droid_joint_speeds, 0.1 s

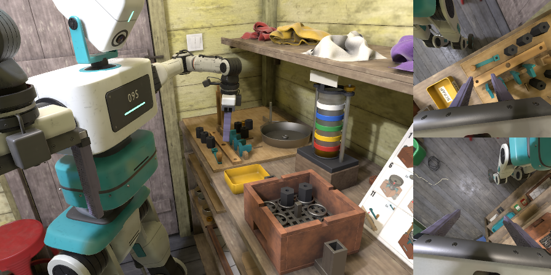R joints 43 112 -10 125 -55 107 -130, 240 -400 1137, 0 0 -100, 34 94 0, 128. L joints 101 92 -98 130 96 -97 51, 282 380 957, -10 -1 -99, -22 98 2, 53. Torso joints 377. Base. Camera 557 -632 1403, -30 87 -40, 95 30 -7

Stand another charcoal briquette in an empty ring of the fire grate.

[0.00, 0.00, 0.00, 0.00, 0.00, 0.00, 0.00, 0.00, 0.11, 0.75, -0.22, -0.04, -0.13, -0.20, -0.95, 0.59, 0.001, 0.000, 0.000, 0.00]
